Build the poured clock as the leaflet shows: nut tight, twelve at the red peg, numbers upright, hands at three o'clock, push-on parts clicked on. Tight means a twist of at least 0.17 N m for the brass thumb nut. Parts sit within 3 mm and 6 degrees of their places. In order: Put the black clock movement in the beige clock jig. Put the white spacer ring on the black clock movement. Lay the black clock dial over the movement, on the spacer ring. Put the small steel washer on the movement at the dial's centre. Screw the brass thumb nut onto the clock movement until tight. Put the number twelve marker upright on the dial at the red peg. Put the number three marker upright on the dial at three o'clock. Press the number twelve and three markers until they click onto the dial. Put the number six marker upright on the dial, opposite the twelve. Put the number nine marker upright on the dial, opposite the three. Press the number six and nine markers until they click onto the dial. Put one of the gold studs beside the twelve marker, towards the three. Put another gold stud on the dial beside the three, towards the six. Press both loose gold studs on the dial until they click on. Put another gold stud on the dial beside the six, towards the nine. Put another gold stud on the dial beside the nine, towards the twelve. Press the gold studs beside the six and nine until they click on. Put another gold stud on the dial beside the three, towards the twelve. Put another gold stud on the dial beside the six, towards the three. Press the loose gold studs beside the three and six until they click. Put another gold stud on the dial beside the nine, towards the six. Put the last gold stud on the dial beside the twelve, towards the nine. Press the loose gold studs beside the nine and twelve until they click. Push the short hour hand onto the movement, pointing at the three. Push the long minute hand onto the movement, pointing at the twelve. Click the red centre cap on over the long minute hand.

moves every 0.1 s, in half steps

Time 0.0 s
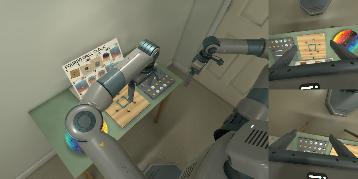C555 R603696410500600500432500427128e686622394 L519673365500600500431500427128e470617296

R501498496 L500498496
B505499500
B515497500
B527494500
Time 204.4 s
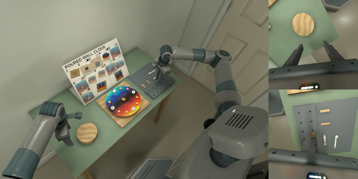C555 R557734435501600500451501587014e641669430 L432711319500600500536500407080e429640233

R375492445e373510519
R376492443e369506513
R375492445
R375494445
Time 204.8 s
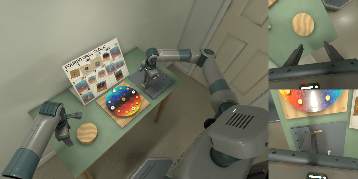C555 R534733426500600500451500587014e619671433 L432711319500600500536500407080e429640233

R377494446
R377494446
R377492446
R377492446
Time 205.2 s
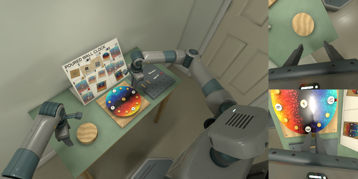C555 R515733418500600500451501587014e596672430 L432711319500600500536500407080e429640233

R377492446
R377492446
R379494446
R392496453
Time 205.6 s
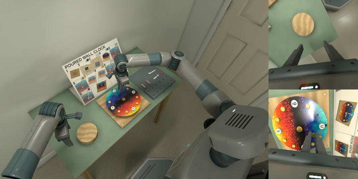C555 R490732407501600500451501587014e573672423 L432711318500600500536500407080e429640233

R410502460
R441516474
R469526486
R491524497
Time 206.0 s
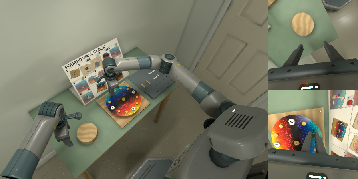C555 R477734401500600500451500587014e561672417 L432711318500600500536500407080e429640233

hold
hold
hold
hold
hold
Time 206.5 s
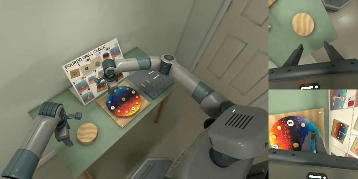C555 R477736401500600500451500587014e561673417 L432711318500600500536500407080e429640233

R504500501
R506500502
hold
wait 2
R498502495
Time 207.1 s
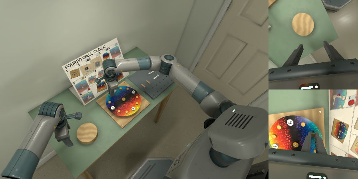C555 R477736402500600500451500587014e561673417 L432711318500600500536500407080e429640233

R492506493
R492510493
R495510496
R501514498
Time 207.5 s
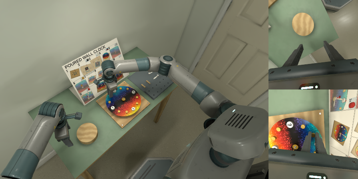C555 R475738401500600500451500587014e559674416 L432711318500600500536500407080e429640233

R503514499
R504510500
hold
hold
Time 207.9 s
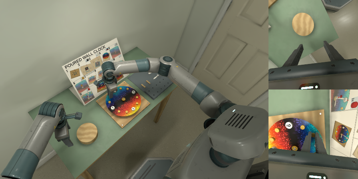C555 R475740400500600500451500587014e560675416 L432711318500600500536500407080e429640233

R502500501500500500511
hold
hold
hold
R504494500
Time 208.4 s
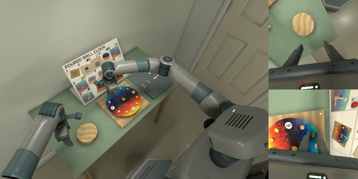C555 R475740401500600500451500587025e559675416 L432711318500600500536500407080e429640233

R504484500
R505472498500500500540
R509470486500500500540
R517476472500500500540
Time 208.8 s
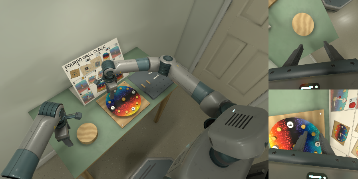C555 R476737400500600500451500587046e560674416 L432711318500600500536500407080e429640233

R531486450500500500540
R542494432500500500540
R542500432498500499540
R533506446498498499540
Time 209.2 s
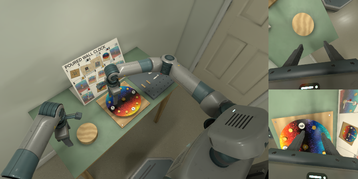C555 R482735390500600501451499587077e562674417 L432711318500600500536500407080e429640233

R520516469498500499540
R509526486500500500518
R505532498
R504530500
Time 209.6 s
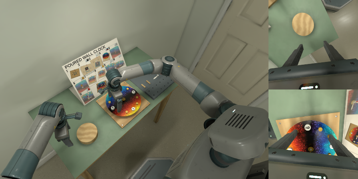C555 R484738386500600500450500587124e563676417 L432711318500600500536500407080e429640233

R504538501
R504546501
R504546501501500498500
hold
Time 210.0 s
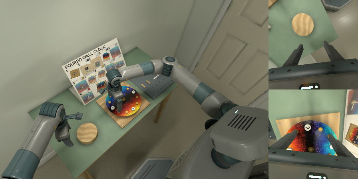C555 R484738386499600500450500587123e563677417 L433711318500600500535500407080e429640233

hold
R504528501
R504506501
R509468505500506500500
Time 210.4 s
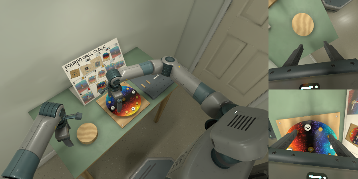C555 R484738386500600500450500587123e562677417 L432712318500600500536500407080e429640234

R519432513500514500460
R539418532500536500460
R561436548500556500460
R579472568500576500460
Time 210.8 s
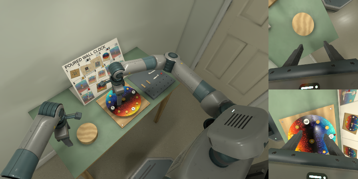C555 R489728391500600500467500594079e568671421 L432711318500600500536500407080e429640233

R590496580500588500460
R594508586500594500475
R596512587500596500500
R596512587500598500500e607506529
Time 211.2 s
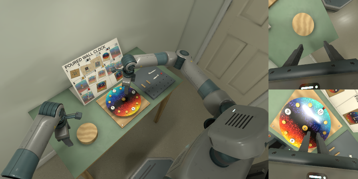C555 R505728405500600500522500598023e586672428 L432711319500600500536500407080e429640233

R598512588500598500500e604500524
R598512586498598499500e606504518
R598512586498596499500
R596512585500596500500
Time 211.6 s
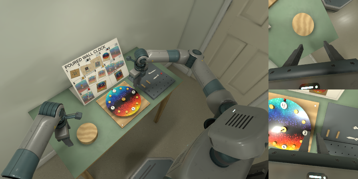C555 R520730419499600500569501573023e606673432 L432711318500600500536500407080e429640233

R596512587501596498500
R596510587501596498500
R596510587501598498500
R596510585501598498500
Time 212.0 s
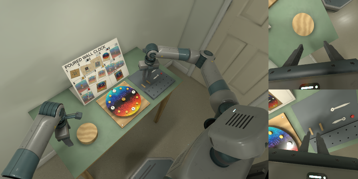C555 R539732437500600499599500514023e624673432 L432711319500600500536500407080e429640233

R596512585501596498500
R596512585500596500500
R593512584502594501500
R582514573502582501500
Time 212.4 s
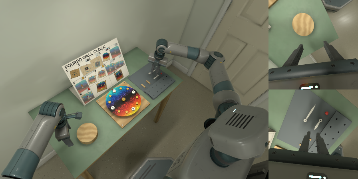C555 R553734450500600499593500463023e638673430 L432711319500600500536500407080e429640233

R566518559501566498500e537492492
R541530534501542498500e517502496
R522536517501522498500
R507528505
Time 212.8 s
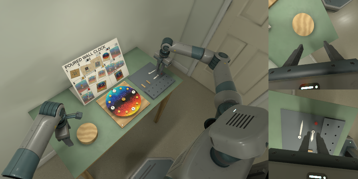C555 R564740460500600499572499430023e643673429 L433711319500600500536500407080e429640233

hold
hold
hold
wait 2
R500498496
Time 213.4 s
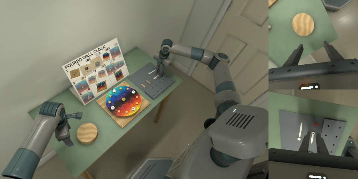C555 R565742460500600500571500430023e644674429 L433711319500600500536500407080e429640233

hold
hold
R499498497
hold
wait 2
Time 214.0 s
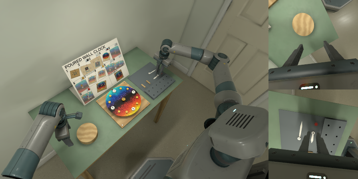C555 R564742460500600500571500430023e643674429 L432711319500600500536500407080e429640233

R501512496
R501526496
R501536496
R501532498
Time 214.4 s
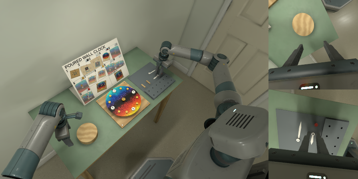C555 R564746460500600500571499430023e643675428 L433711319500600500536500407080e429640233

R501520498
hold
hold
R501498498502500501477
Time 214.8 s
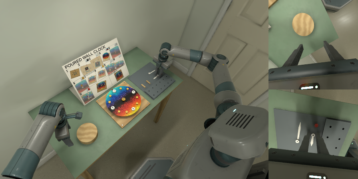C555 R564748460500600500571500430023e643676428 L433711319500600500536500407080e429640233

hold
hold
hold
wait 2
R501482498
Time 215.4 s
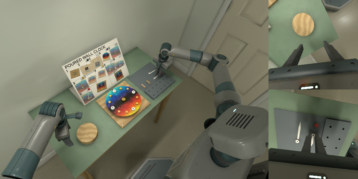C555 R564748460500600500571500430013e644676428 L432711319500600500536500407080e429640233

R500464496500498500500
R492444488500488500500
R481440478500472500500
R463450461500450500500
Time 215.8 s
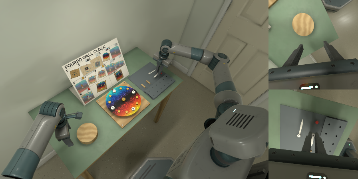C555 R562740458500600500578500438013e643674429 L433711319500600500536500407080e429640233

R449466449498432499500
R439478439498418499500
R436482436500412500500
R436484431500408500500e447496510
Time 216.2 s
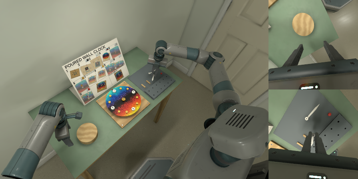C555 R552736448500600500599500483013e636674430 L432711319500600500536500407080e429640233

R434484431500408500500
R436484431500408500500
R434486431499408502500
R435486433497408501500
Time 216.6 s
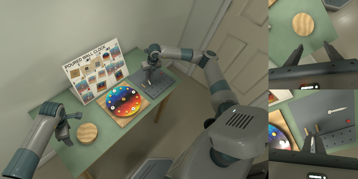C555 R541734437500600500595500532013e626673432 L432711319500600500536500407080e429640233

R433486432498408499500
R433484432500408500500
R434484431499408502500
R436484431499408502500
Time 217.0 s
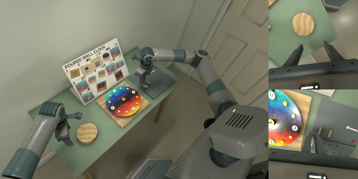C555 R528731424500600500556500583013e614673432 L432711319500600500536500407080e429640233

R436484431499408502500
R435484433500408500500
R435484433500408500500e416488490
R435484433500408500500
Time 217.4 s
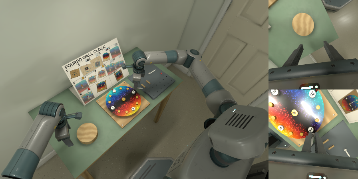C555 R516729412501600500503500600013e600672431 L432711318500600500536500407080e429640233

R435484433499408502500
R435484433499408502500
R439486435499410502500
R446490444500422500500
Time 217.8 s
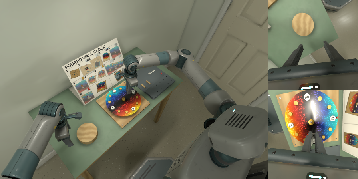C555 R504726401500600500449500586013e586670428 L432711318500600500536500407080e429640233

R457494454500438500500
R474508471499460502500
R488520485499478502500
R498520495
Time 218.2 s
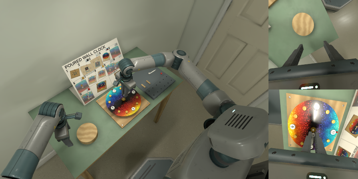C555 R500728396500600500430500571013e579671426 L432711318500600500536500407080e429640233

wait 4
R503498499
hold
R504498500
hold
hold
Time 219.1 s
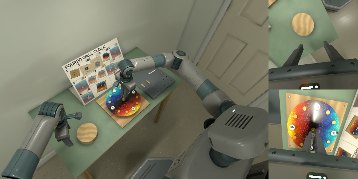C555 R500729396500600500430500571013e579672426 L432711318500600500536500407080e429640233

hold
R496504492507498505500
R493508489513496511500
R493510489517496517500
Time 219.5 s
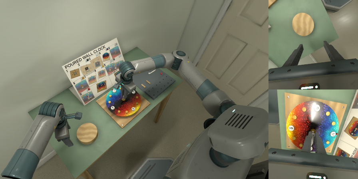C555 R499730395496600504429494570013e579672426 L432711318500600500536500407080e429640233

R498508493517498517500
R501508496510500512500
R503510497
R504512500
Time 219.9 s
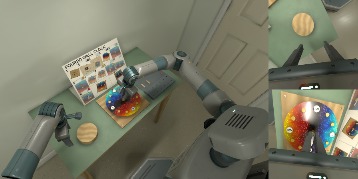C555 R498732394489599510429485569013e580673426 L432711318500600500536500407080e429640233

R504512500
R504512500
R503510497502500501500
R505508498502500501500
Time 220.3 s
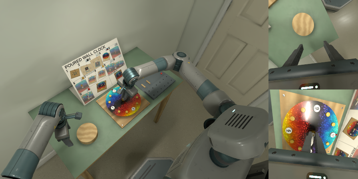C555 R498734394489599511430484569013e581675426 L432711318500600500536500407080e429640233

R505506498502500501500
R505504498
hold
hold
hold
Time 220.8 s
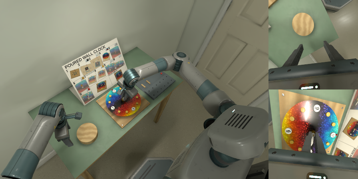C555 R498735394488599512430483569013e581675426 L432711318500600500536500407080e429640233

R503502497492500493500
R503502499486500486500
R503504499481500482500
R503506499481500482500
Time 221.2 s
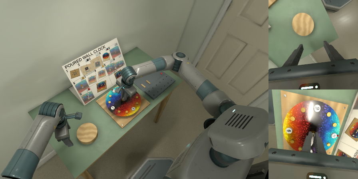C555 R498735394495600505429492570013e579675426 L432711318500600500536500407080e429640233

R503510499488500487500
R502516501
R502520501
R502526501
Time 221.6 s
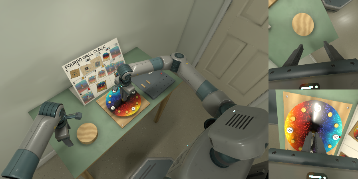C555 R498736394500600500429500570013e577675425 L433711318500600500535500407080e429640233

hold
hold
R503514499
R504508500
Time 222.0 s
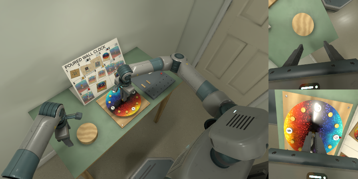C555 R498737394500600500429500570013e577676425 L432711318500600500536500407080e429640233

R503502499
R503498499
hold
hold
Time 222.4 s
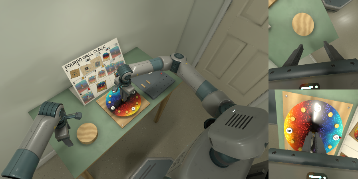C555 R498737394500600500429500570013e577676425 L432711318500600500536500407080e429640233

R503496499500500500510
hold
hold
R502498501
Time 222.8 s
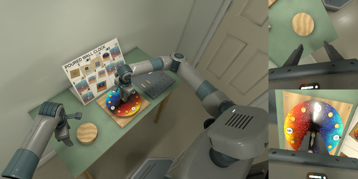C555 R498737394500600500429500570023e577676425 L432711318500600500536500407080e429640233

R502496501
R502484501
R504466501
R506444507
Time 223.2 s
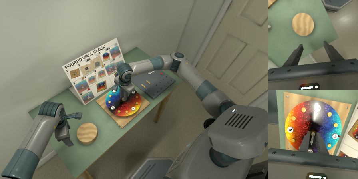C555 R498734394500600500429500570023e577675425 L432711318500600500536500407080e429640233

R513432516
R529444536500502500500
R546470560
R561496582500504500500
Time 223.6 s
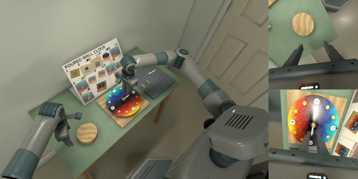C555 R504725401500600500429500571023e582669427 L432711318500600500536500407080e429640233

R569510596
R573518602500504500500
R573520602
R574520600500504500500
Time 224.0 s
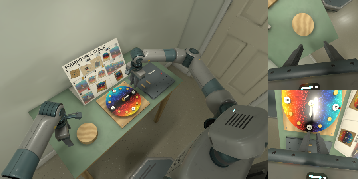C555 R514728417500600500431500572023e598670431 L432711318500600500536500407080e429640233

R572520599
R574520600500504500500e576498507
R574520600
R574518600502504501500
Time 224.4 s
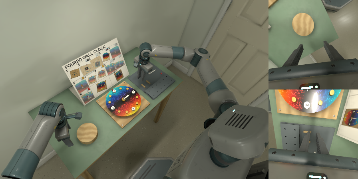C555 R529733437500600499432501573023e612670433 L432711318500600500536500407080e429640233

R572518599502504501500
R571518601502504501500
R572520599501504498500
R565520590
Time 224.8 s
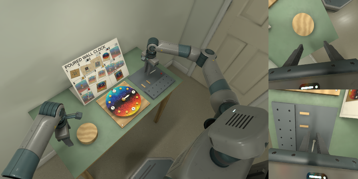C555 R541736455500600499434501575023e623671432 L432711319500600500536500407080e429640233

R555520576503502499500
R537524550502502501500
R523526525
R508520507
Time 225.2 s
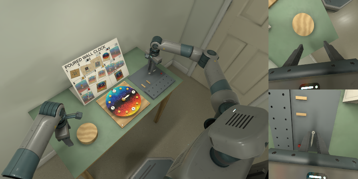C555 R548741464500600499435501576023e627672432 L433711319500600500536500407080e429640233

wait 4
R501498498
hold
R499498497
hold
